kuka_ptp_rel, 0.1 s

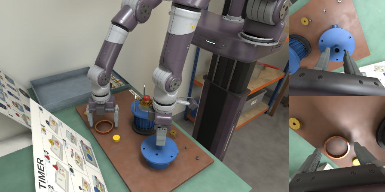R joints -14 84 16 45 -1 36 -43, 543 -75 49, 0 -1 -100, -84 54 0, 93. L joints -1 58 14 96 0 12 -37, 449 179 135, 0 0 -100, 62 78 0, 40. Torso joints 933. Base. Camera 784 547 639, -48 -67 -57, -83 56 3

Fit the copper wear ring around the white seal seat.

R: PTP_REL {A1 0.00, A2 1.11, A3 -0.36, A4 -0.80, A5 0.00, A6 0.05, A7 0.00}
